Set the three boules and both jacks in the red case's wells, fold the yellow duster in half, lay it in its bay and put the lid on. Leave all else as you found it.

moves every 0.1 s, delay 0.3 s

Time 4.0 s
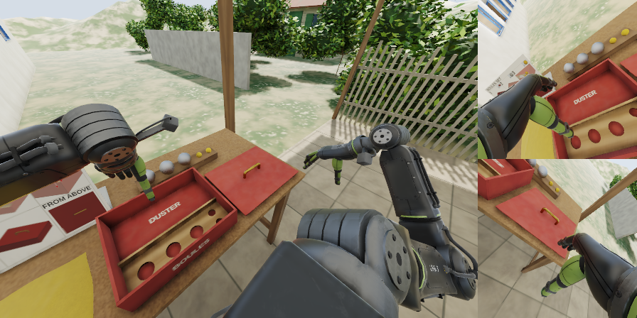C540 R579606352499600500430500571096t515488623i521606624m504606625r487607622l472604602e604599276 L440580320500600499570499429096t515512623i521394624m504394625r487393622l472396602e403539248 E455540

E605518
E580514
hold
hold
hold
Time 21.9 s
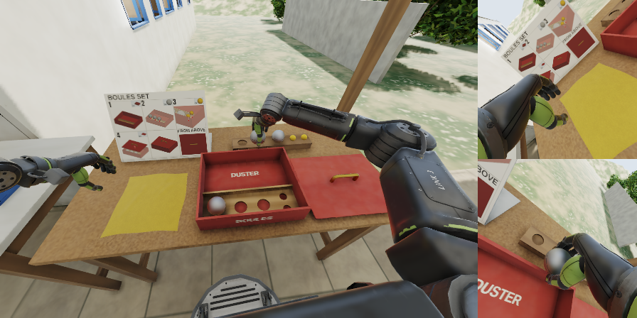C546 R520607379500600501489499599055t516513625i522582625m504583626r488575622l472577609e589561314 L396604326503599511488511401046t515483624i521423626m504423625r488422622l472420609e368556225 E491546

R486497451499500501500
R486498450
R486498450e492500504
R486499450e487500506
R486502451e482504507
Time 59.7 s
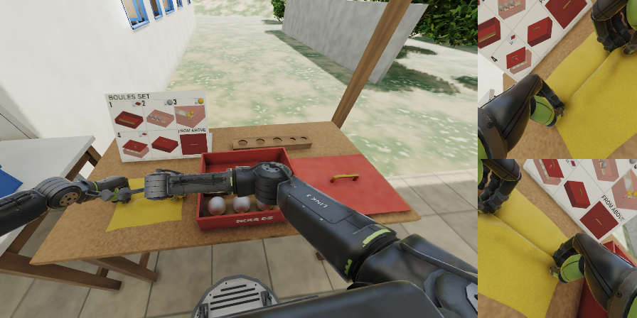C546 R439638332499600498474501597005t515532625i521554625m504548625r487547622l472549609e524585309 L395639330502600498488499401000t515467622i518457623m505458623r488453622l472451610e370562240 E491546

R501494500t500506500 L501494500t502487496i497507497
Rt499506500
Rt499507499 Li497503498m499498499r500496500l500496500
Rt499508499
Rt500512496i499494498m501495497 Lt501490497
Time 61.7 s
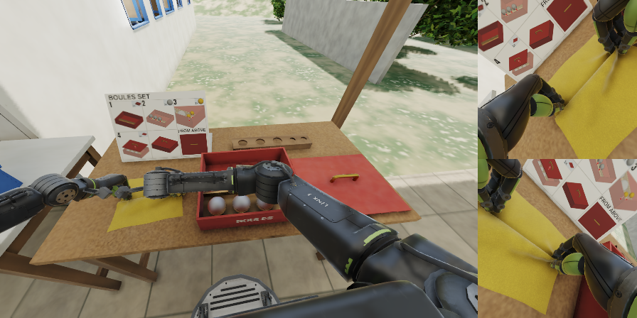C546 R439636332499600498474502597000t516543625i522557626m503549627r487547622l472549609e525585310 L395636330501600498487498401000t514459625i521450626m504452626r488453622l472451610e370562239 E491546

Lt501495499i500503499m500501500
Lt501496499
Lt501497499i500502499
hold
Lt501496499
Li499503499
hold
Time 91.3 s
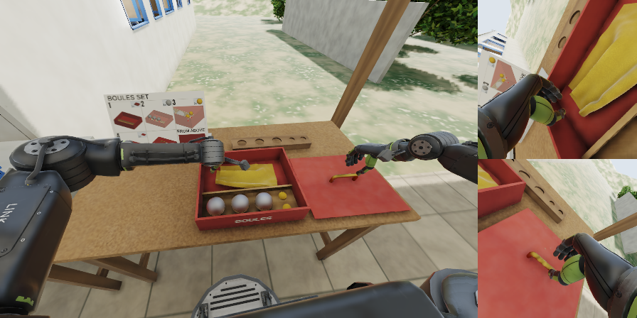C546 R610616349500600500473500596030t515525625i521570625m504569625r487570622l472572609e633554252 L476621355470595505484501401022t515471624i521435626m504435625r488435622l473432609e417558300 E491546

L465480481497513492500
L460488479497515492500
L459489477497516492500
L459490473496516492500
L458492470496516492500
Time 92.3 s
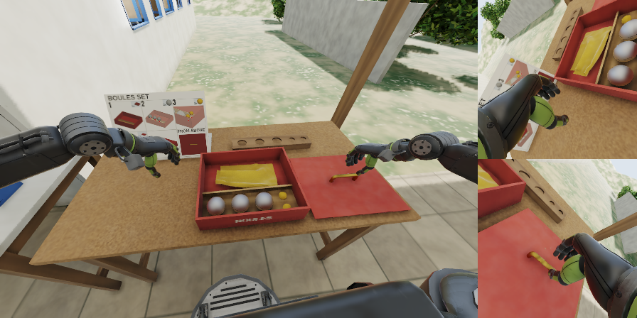C546 R610616349500600500473500596030t515525625i521570625m504569625r487570622l472572609e634554253 L442598331494600504441500419051t515486625i521420626m504420626r488419622l473417610e376550262 E491546

hold
L499500499499501500500
hold
L499500500
hold
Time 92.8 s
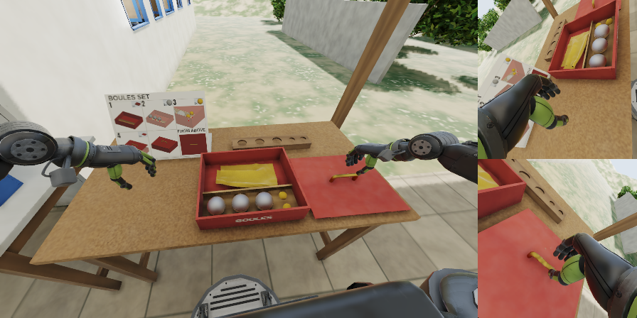C546 R610616349500600500473500596030t515525625i521570625m504569625r487570622l472572609e634554253 L429596320500600501431501428051t515486625i521420626m504420626r488419622l473418610e369553243 E491546

hold
hold
hold
L499500499
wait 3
R497516502
R494531504
R495532502
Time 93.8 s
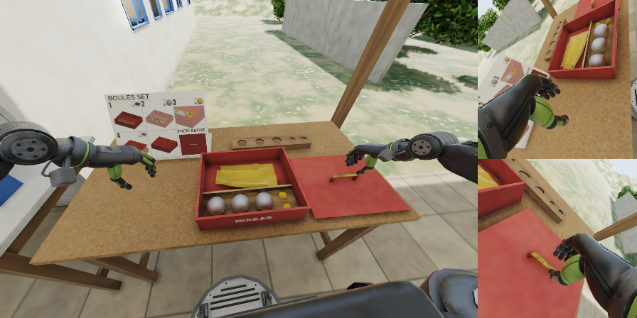C546 R610616349500600500473500596030t515525625i521570625m504569625r487570622l472572609e634554253 L429597320500600500430500428051t515486625i521420626m504420626r488419622l473418610e369553243 E491546

R498527500
R500524499
R500521499
R500512499
R499503499
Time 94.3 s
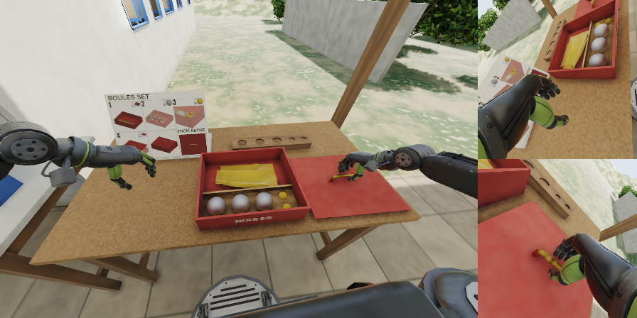C546 R609630350499600500473500596030t515525625i521570625m504569625r487570622l472572609e633556258 L429597320500600500430500428051t515486625i521420626m504420626r488419622l473418610e369553242 E491546

hold
Rt500507500i500496500m500495500r500495500l500495500
hold
Rt501507500i500496500m500495500r500494500l500495500
R500502500t501508499i500496500m500495500r500494500l500495500
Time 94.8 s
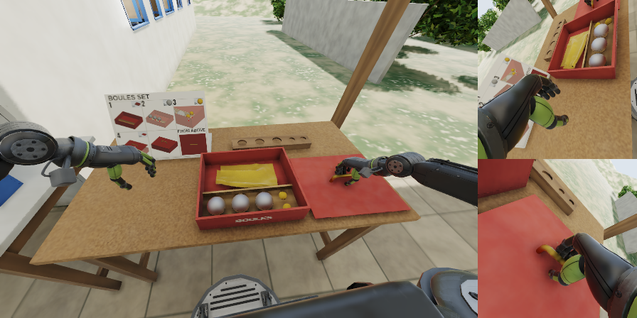C546 R609635351499600500473500596030t514524625i521570625m504569625r487570622l472572609e633557260 L429597320500600500430500428051t515486625i521420626m504420626r488419622l473418610e369553243 E491546

Rt501508499i500496500m500495500r500494500l500495500
Rt500508499i500496500m500494500r500494500l500495500
Rt500507499i500496500m500494500r500494500l500495500
Rt500507499i500496500m500494500r500494500l500495500
Rt500507499i500495500m500494499r500494500l501495500
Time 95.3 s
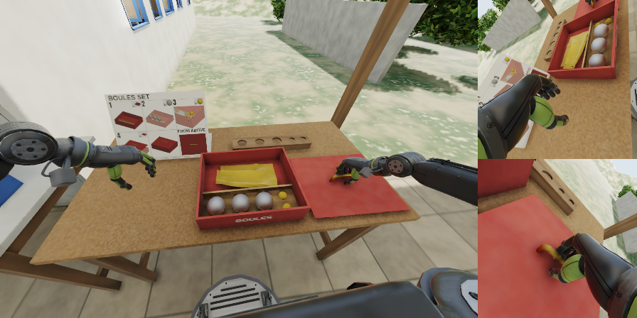C546 R609635350500600500473500596019t515529625i521564625m504562626r487562622l472564609e633557260 L429597320500600500430500428051t515486625i521420626m504420626r488419622l473418610e369553243 E491546

Rt500507499i500495500l501495500
Rt500507500i500495500m500497500l500496500
Rt501506500i500495500
Rt501507499i500496500
Rt502517494i499492497m501496498r500496500l500495500
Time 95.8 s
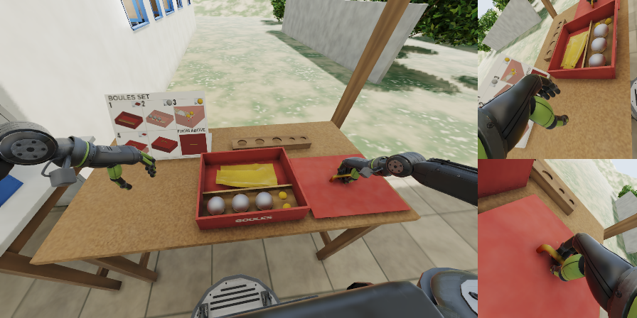C546 R609635350499600500473500596004t514535625i521556625m504552625r487552622l473556609e633557260 L429597320500600500430500428051t515486625i521420626m504420626r488419622l473418610e369553243 E491546

Rt504529486i499485493m501493496
Rt505536479i498480489m501490494
R499500499t505533481i498481490
R499492499m500492496l501498499
R499482500l502498499
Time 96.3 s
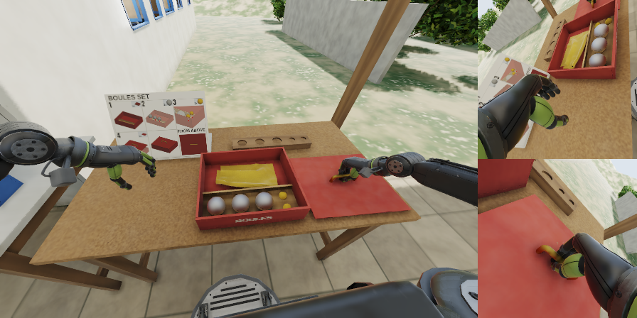C546 R609635350499600500473500596000t515543623i521552625m504549624r487548622l472550609e633557260 L429597320500600500430500428051t515486625i521420626m504420626r488419622l473418610e369553243 E491546

R499464502t504530483i497480490
R499449500t504529483i497479489
R498444499t504528484
R496448499
R481461498
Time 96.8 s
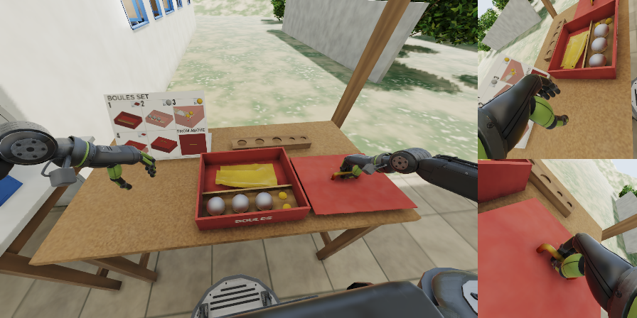C546 R609629350499600500473500596000t516546622i522553625m504546623r487547622l472549609e633556257 L429597320500600500430500428051t515486625i521420626m504420626r488419622l473418610e369553242 E491546

R465475497
R453487496
R449493495
R447497495l501498499
R448498495
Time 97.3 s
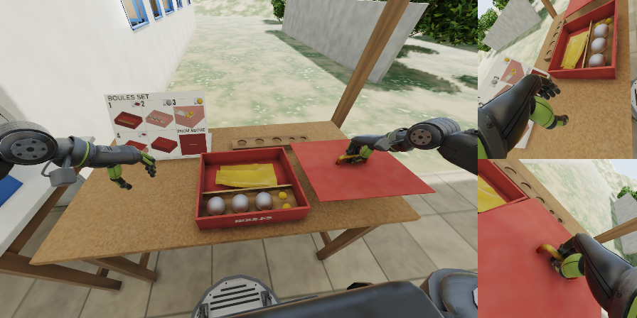C546 R601607350500600500473500596000t516546622i522552625m504546623r487547622l473549609e633554255 L429596320500600500430500428051t515486625i521420626m504420626r488419622l473418610e369553243 E491546

R448498495e493505527 Le501500500
R448497495500499500500
R448497495e488504534
R449499494e484505536 Le501497499
R449497494e481505538
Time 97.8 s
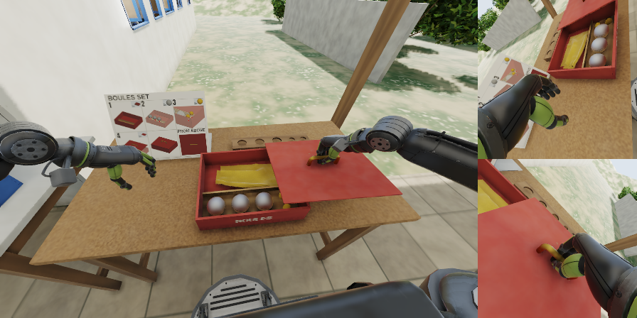C546 R573607347500600500473500596000t516546622i522552625m504546623r487547622l473549609e631557266 L429597320500600500430500428051t515486625i521420626m504420626r488419622l473418610e369553242 E491546

R448497494t504527485e476505541
R448497495i497478489 L500499499
R449498495
R449498494
R450498494500499501500l502498499
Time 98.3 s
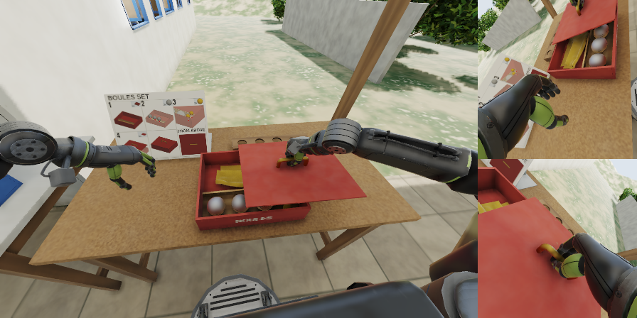C546 R545606345500600500472500596000t516546622i522552625m504545623r487547622l473549609e621560286 L429596320500600500430500428051t515486625i521420626m504420626r488419622l473418610e369552242 E491546

R458498495i498477488
R466499496500500500500l501498499e470502522
R472500496e473500518
R476500497e477501514
R486500498e486502508
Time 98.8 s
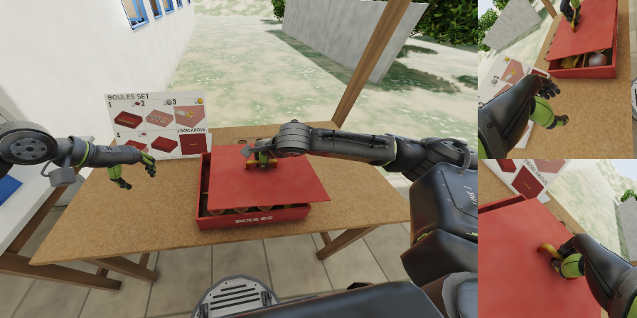C546 R519607342500600499471501596000t515546622i521553625m504545623r487547622l473549609e603563306 L429596320500600500430500428051t515486625i521420626m504420626r488419622l473418610e369552242 E491546

Re494499503
hold
hold
hold
hold
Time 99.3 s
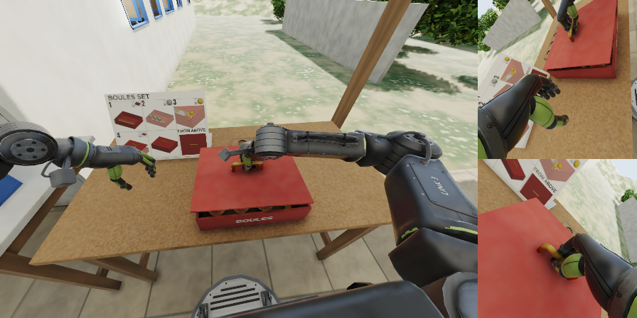C546 R508608341500600499472501596000t516546622i521553625m504545623r487547622l473548608e593564312 L429597320500600500430500428051t515486625i521420626m504420626r488419622l473418610e370552242 E491546

Rt504526486
hold
R502497499
hold
hold
R501497499
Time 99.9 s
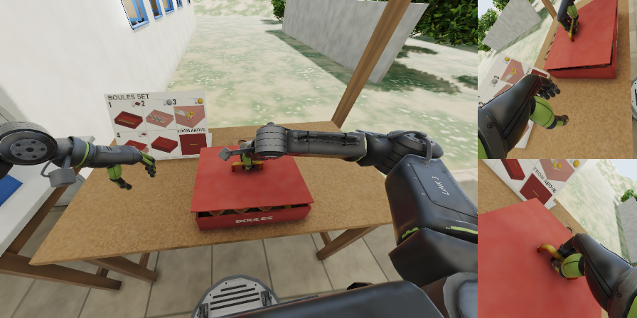C546 R508608341500600499472501596000t516546622i521553625m504545623r487547622l473548608e593564312 L429597320500600500430500428051t515486625i521420626m504420626r488419622l473418610e369552242 E491546

hold
hold
R503502495498498501500
R505506492497497503500
R504508494498497503500
R502507498
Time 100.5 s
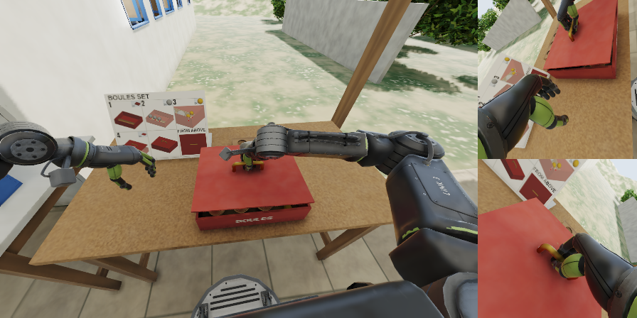C546 R509608341500600499471501596000t516546622i521553625m504545623r487547622l473548608e594564312 L429597320500600500430500428051t515486625i521420626m504420626r488419622l473418610e369552242 E491546

R501505501500500500500
R500502504
R500501503502500500500l500498499
R501501501504500500500
R501502498505500500500t504526487
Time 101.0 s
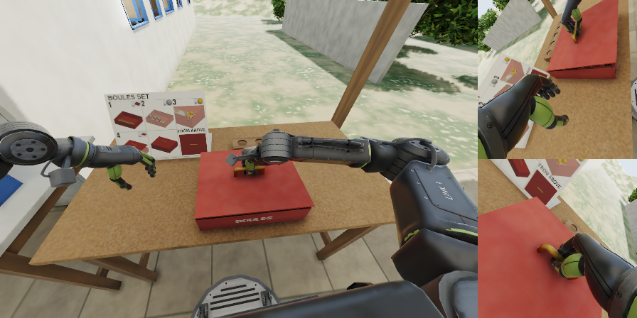C546 R510613340497600496468503595000t516546622i521553625m504545623r487547622l473548608e597567310 L429597320500600500430500428051t515486625i521420626m504420626r488419622l473418610e369552242 E491546

R501504496504500501500t503520491i498482492m500496498
R501503497t501507497i499494497m500499499l500499500
R501501498501500500500t500499500i500501500m500501500r500501500l500501500
Rt500497500i500503500m500503500r500504500l500502500
Rt500496500i500505500m500505500r500506500l500503500
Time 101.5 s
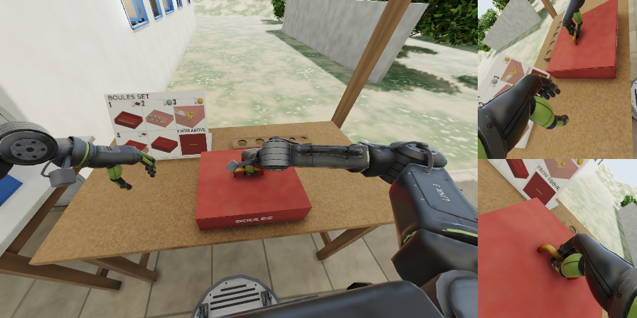C546 R509615340496600503468496595000t515546623i521553625m504545623r487547622l472548608e597569309 L429597320500600500430500428051t515486625i521420626m504420626r488419622l473418610e369552242 E491546

Rt499482501i500514499m499520501r499519501l499526501
Ri500518500m500518503r500515500l499522501
Rt499482502i500515500m500515502r501509499l501514500
Rt500485502i500505501m501507501r501507499l501504499
Rt500486502i500499501m500504500
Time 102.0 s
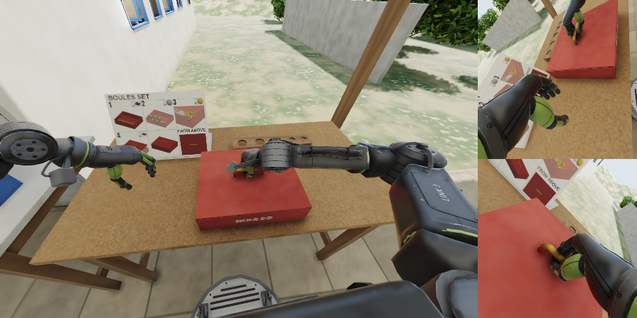C546 R509615341496600503468496595009t516537623i521563624m504559624r487561623l471564610e597569309 L429597320500600500430500428051t515486625i521420626m504420626r488419622l473418610e369552242 E491546

Rt500488501i500497500
Rt499489501
hold
hold
R501480498t499486500i500507500m500508500r500507500l501507500
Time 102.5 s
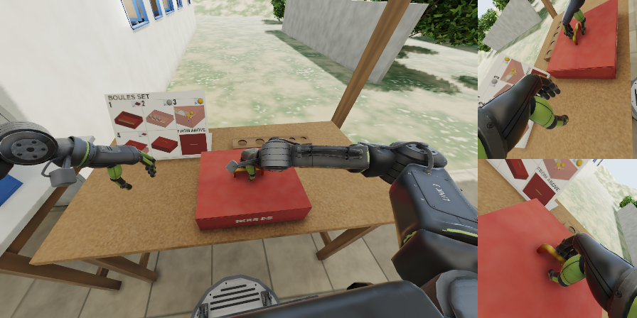C546 R509615341496600503468496595032t515523624i521570625m504570625r488570621l472573609e597569309 L429597320500600500430500428051t515486625i521420626m504420626r488419622l473418610e369552242 E491546

R503459498t499485500i500508500e502476503
R513454497500500500500t500485500i500518501m500518500r500515501l500517499
R526461494499500499500t501492500i500515500m500515500r500515500l500514499
R538472491499499499500t501497500
R546482490499498499500
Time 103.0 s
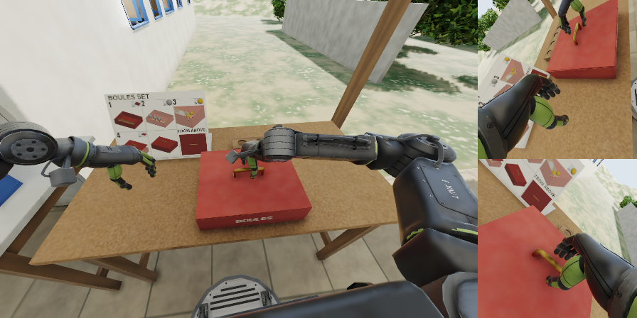C546 R510604340496600503468496595054t514508624i521577625m504577625r488577622l473580609e597564310 L429597320500600500430500428051t515486625i521420626m504420626r488419622l473418610e369552242 E491546

R549487489499498499500
R549487488499499499500
R549486489498499499500
R545487490498498499500
R527492493499499499500
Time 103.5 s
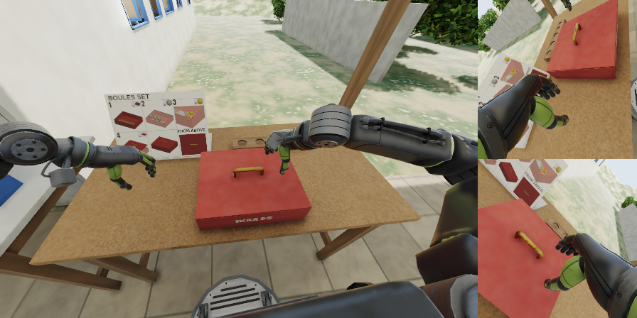C546 R533592335498600502466498594073t515503624i521590625m504591625r488591622l473592608e615557296 L429597320500600500430500428051t515486625i521420626m504420626r488419622l473418610e369552242 E491546

R509497497
hold
hold
hold
hold
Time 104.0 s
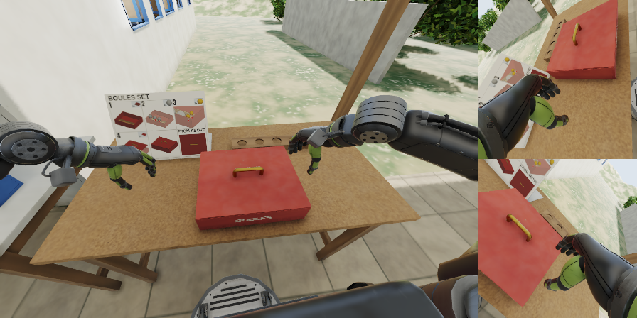C546 R548588332500600500464500593073t515503624i521591625m504591625r488591622l473592608e626555278 L429597320500600500430500428051t515486625i521420626m504420626r488419622l473418610e369552243 E491546

hold
hold
hold
hold
hold
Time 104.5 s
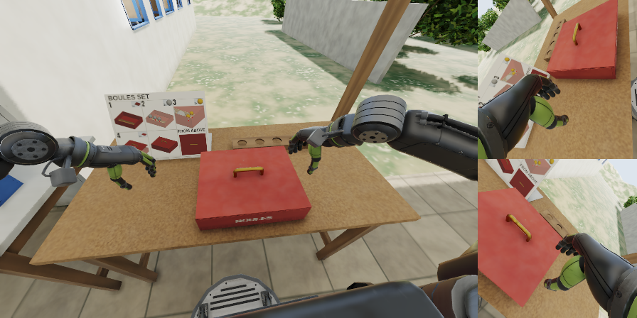C546 R548588332500600500464500593073t515503624i521591625m504591625r488591622l473592608e626555278 L429597320500600500430500428051t515486625i521420626m504420626r488419622l473418610e369552243 E491546

hold
hold
hold
hold
hold
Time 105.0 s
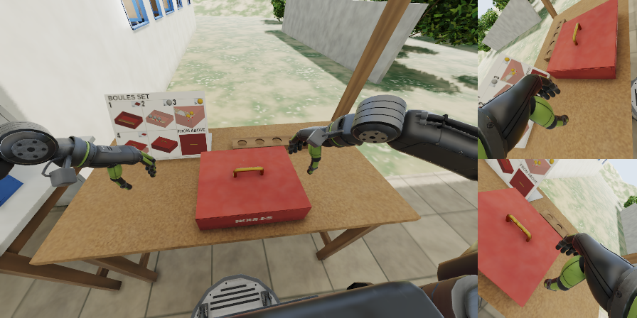C546 R548588332500600500465500593073t515503624i521591625m504591625r488591622l473592608e626555278 L429597320500600500430500428051t515486625i521420626m504420626r488419622l473418610e369552243 E491546

done
